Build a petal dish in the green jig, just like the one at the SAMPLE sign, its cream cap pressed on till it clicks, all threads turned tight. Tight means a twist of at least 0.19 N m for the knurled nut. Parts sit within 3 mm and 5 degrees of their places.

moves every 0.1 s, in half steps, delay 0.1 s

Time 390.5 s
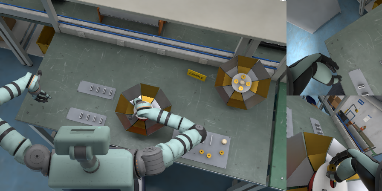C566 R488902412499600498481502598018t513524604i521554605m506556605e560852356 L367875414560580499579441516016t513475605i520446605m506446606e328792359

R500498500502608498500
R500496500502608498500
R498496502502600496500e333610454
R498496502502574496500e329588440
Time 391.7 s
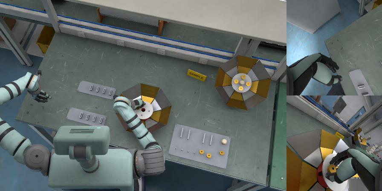C566 R488902412499600500587501549024t513520604i521556605m506557605e510885345 L366876414560580499579441516016t513475605i520446605m506446606e328792359

R502496498
Ri499502500
R502496498500492500500m500501500e508500500
R504496498500472498500e544494503
R504496498502448498500e588482513
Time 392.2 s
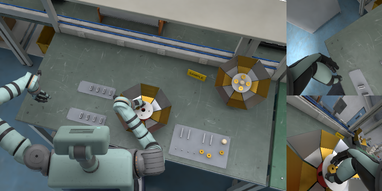C566 R488902412499600500586501551028t513519604i520560605m506559605e511885345 L366876414560580499579441516016t513475605i520446605m506446606e328792359

R504496498502420500500
R504498498500400500500
R504498496498394500500
R504498496496392502500
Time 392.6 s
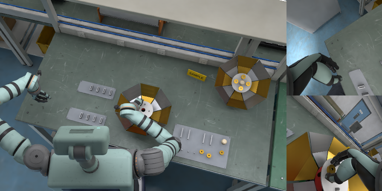C566 R488902413501600502545498589029t513519604i520560605m506560605e539875351 L366876414560580499579441516016t513475605i520446605m506446606e328792359

R502496498496390502500
R500494496498390502500
R500496496498392504500
R502496498498392504500
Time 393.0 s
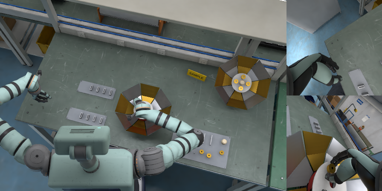C566 R488902412502600500464501593029t513519604i520560605m506560605e561854353 L367875414560580499579441516016t513475605i520446605m506446606e328792359

R504496500498392502500
R504494502498394502500e493454540
R502494504500394504500
R498494500500392504500
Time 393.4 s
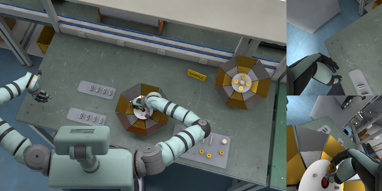C566 R489902412502600500407502536029t513519604i520560605m506560605e564839360 L367875414560580499579441516016t513475605i520446605m506446606e328792359

R496494498498392502500
R498494498498392500500
R498494498498392500500
R498496498498392500500
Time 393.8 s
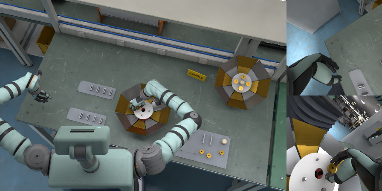C566 R489902412500600501410500456029t513519604i520560605m506560605e554841371 L367875414559580499579441516016t513475605i520446605m506446606e328792359

R500496498500390498500
R500496498500390498500
R500496496500392498500
R500496498500392498500e438480533
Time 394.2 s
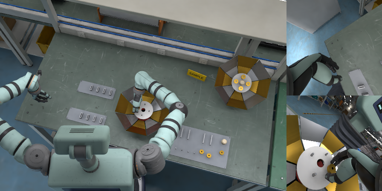C566 R489902412499600500472500404029t513519604i520560605m506560605e538839382 L367876414560580499579441516016t513475605i520446605m506446606e328792359

R500496498500392498500
R502496498502392498500
R502496498502392498500e474486512
R500498498502392498500t500503500i500497500m500497500e482478512
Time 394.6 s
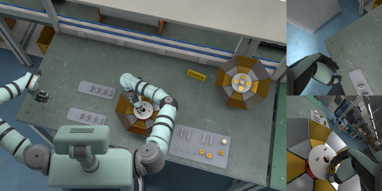C566 R489902412499600500552501415029t513519604i520560605m506560605e528837387 L366876414560580499579441516016t513475605i520446605m506446606e328792359

R502498498500392498500t500504500i500496500m500496500e496486504
R502496498500402498500t500504500i500496500m500496500e510496498
R502496500500426498500t500504500i500496500m500496500
R502498498500452500500t500499500i500496500m500496500
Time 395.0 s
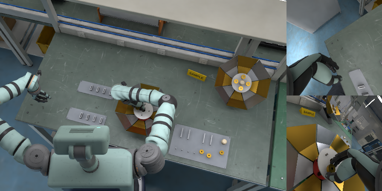C566 R488902412500600500598500479023t513521604i520556605m506557605e527833388 L366876414560580499579441516016t513475605i520446605m506446606e328792359

R502498498500478500500i500496500m500496500
Rt500502500i500499500m499500500
Rt500508498i500499499m500500499
Rt501512497i499497498m500497498
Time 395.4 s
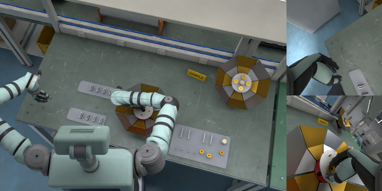C566 R489902412501600500600499501021t513520604i520554605m505554605e529835387 L367875414560580499579441516016t513475605i520446605m506446606e328792359

Ri499496498m500496498
Ri499495499m500495499
hold
Rt500509498e504520492
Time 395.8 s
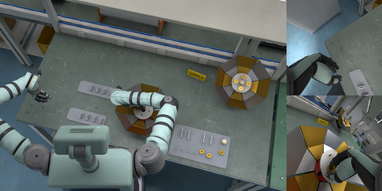C566 R488902412501600500600499501018t513523604i520554605m505554605e529835387 L366876414560580499579441516016t513475605i520446605m506446606e328792359

Re508536484
Re506538484
R502498498502516500500e496522492
R502498498502540500500
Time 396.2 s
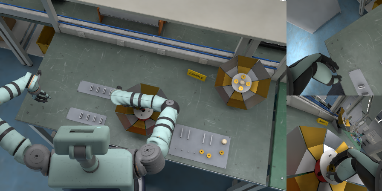C566 R489902412500600500600500499018t513523604i520553605m505554605e530841385 L366876414560580499579441516016t513475605i520446605m506446606e328792359

R502498498500566500500
R502498496500592502500
R502496496500604502500e490484510
R502496498500606502500
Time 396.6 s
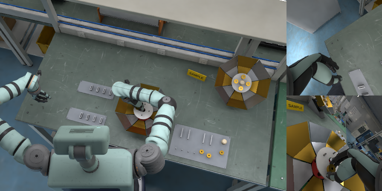C566 R489902412500600500583500444018t512523604i520553605m506554605e527837387 L366876414560580499579441516016t513475605i520446605m506446606e328792359

R502498498500606500500
R502498498500606500500
R500498498500606502500t503510498
R502498498500606502500
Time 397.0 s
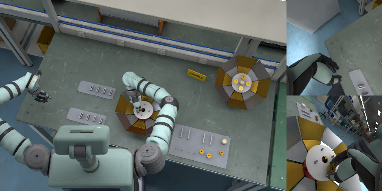C566 R488902412501600500514500401018t512523604i520554605m506554605e529836387 L366876414560580499579441516016t513475605i520446605m506446606e328792359

R502498498500606502500
R502498498502606502500
R502498498502604502500
R502498498500604502500
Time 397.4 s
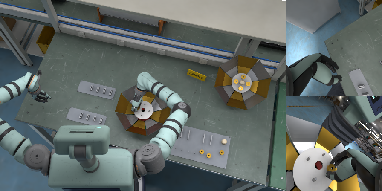C566 R488902412500600500436500423018t514523604i520554605m506554605e543838380 L367876414560580499579441516016t513475605i520446605m506446606e328792359

R502498498500606500500
R502498498502606500500
R502498498502606500500
R504500498502606500500
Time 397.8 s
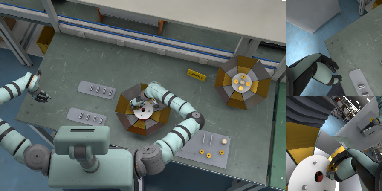C566 R488902412501600500400501495018t514524604i520555605m506554605e558838368 L367875414560580499579441516016t513475605i520446605m506446606e328792359

R502500496502602502500t499508498
R500498494502596502500e517534458
R500498496502598500500
R502500498504604498500
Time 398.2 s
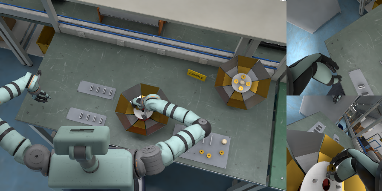C566 R488902412500600498425502567018t512523604i520554605m506554605e565838359 L366876414560580499579441516016t513475605i520446605m506446606e328792359

R500498498506606498500
R502498500504608498500
R502498500502608498500
R502498498502608498500t502509498
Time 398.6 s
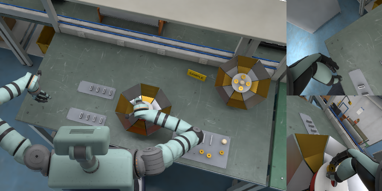C566 R488902412499600499498501600018t512523604i520554605m506554605e559855355 L366875414560580499579441516016t513475605i520446605m506446606e328792359

R502496498504606496500
R500496500502604496500
R500496500502590496500e321602446
R500496498502566494500
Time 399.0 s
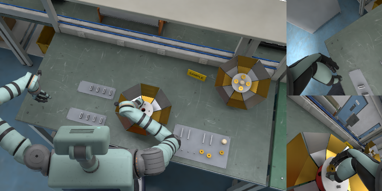C566 R488902413498600500571502571019t512522605i520553605m505553605e534876353 L367876414560580499579441516016t513475605i520446605m506446606e328792359

R500498494500542494500t502506499i500499500m500498499e390530468
R502498496500520496500t501500500i500499500m500499500
Rt500498500i500500499m500500499
Rt500497500i500501500m500501500
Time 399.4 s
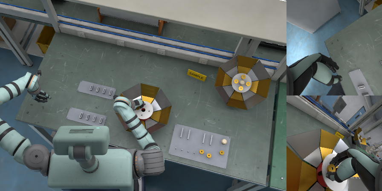C566 R488902412499600500587501549020t512522605i520554605m506555605e509886344 L366876414560580499579441516016t513475605i520446605m506446606e328792359

Rt500497500i500502500m500502500
Rt500497500i500503500m500503500
Ri500504500m500503500
Rt501499500m500504500
